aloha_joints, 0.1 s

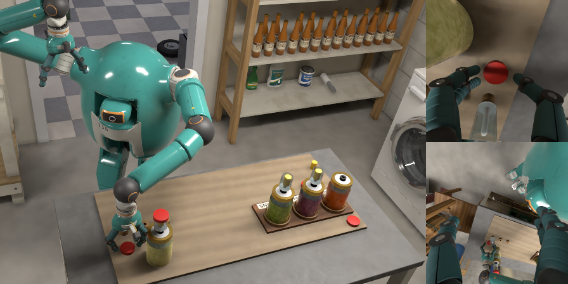R joints 130 60 -53 106 136 -115 -56, 284 -114 396, 0 0 -100, -85 53 0, 126, tips 0 -75 146, 12 74 147, -12 74 147. L joints 104 50 -96 67 -73 76 -13, 597 214 40, 0 0 -100, 66 -75 0, 55, tips 0 37 146, 12 -36 146, -12 -36 147. Torso joints 462. Base. Camera 1516 566 1259, -77 -11 -63, -22 97 10
[1.820, 0.879, -1.672, 1.171, -1.280, 1.320, -0.231, 0.44, 0.000, 0.037, 0.146, 0.012, -0.036, 0.146, -0.012, -0.036, 0.147, 2.274, 1.054, -0.919, 1.854, 2.367, -2.005, -0.972, 1.00, 0.000, -0.075, 0.146, 0.012, 0.074, 0.147, -0.012, 0.074, 0.147, 0.462, 0.000, 0.000, 0.000]

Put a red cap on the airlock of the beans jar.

[1.803, 0.870, -1.676, 1.166, -1.288, 1.301, -0.231, 0.37, 0.000, 0.032, 0.146, 0.012, -0.031, 0.146, -0.012, -0.031, 0.147, 2.273, 1.054, -0.920, 1.854, 2.366, -2.005, -0.973, 1.00, 0.000, -0.075, 0.146, 0.012, 0.074, 0.147, -0.012, 0.074, 0.147, 0.463, 0.000, 0.000, 0.000]
